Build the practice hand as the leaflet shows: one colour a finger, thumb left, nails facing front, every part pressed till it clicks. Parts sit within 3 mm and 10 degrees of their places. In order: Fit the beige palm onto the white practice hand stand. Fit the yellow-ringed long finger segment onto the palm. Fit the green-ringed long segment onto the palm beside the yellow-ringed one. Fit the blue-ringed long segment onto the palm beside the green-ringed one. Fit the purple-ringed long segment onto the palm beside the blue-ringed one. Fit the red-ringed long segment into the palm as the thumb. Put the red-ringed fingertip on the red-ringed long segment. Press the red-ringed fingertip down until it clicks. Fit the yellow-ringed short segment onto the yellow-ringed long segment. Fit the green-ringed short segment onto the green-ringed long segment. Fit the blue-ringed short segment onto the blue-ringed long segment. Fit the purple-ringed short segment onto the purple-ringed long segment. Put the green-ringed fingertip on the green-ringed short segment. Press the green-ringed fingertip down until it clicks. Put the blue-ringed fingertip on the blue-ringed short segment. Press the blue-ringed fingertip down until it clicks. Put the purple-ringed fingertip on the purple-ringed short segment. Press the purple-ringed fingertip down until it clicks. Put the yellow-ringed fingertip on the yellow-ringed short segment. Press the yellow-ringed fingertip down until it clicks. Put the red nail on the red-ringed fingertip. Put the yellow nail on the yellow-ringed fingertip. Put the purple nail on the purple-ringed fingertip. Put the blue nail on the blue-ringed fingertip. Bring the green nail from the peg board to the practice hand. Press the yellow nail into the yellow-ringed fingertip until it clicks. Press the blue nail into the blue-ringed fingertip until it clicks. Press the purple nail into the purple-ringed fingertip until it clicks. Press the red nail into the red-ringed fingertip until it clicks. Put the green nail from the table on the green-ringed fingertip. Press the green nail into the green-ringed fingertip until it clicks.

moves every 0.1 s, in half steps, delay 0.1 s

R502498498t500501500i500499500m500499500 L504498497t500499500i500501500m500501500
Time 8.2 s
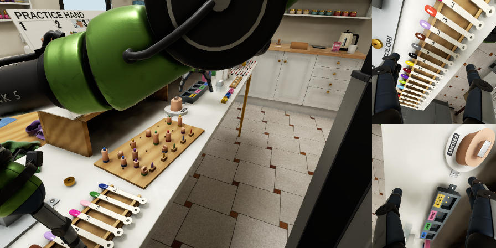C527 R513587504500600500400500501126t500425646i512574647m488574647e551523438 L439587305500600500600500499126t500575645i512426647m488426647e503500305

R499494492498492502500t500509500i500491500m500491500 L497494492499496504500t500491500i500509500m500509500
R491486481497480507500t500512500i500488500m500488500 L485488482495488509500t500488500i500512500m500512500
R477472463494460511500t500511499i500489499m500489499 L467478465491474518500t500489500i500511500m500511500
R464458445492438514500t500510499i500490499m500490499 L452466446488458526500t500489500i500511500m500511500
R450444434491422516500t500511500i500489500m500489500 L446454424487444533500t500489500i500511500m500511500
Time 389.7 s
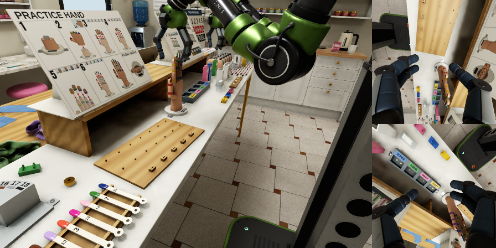C527 R535542536501600500542499409060t500461638i512538638m488538638e600526470 L488537438500600500408500539060t500539645i512462647m488462647e553525375

hold
hold
hold
hold
hold
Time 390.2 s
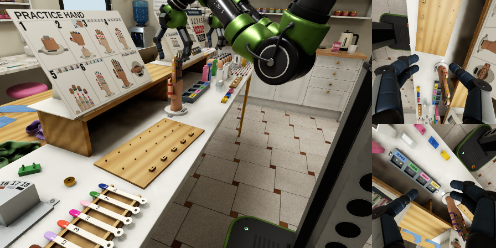C527 R535542536501600500542499409060t500461638i512538638m488538638e600526470 L488537438500600500408500539060t500539645i512462647m488462647e553525375

done
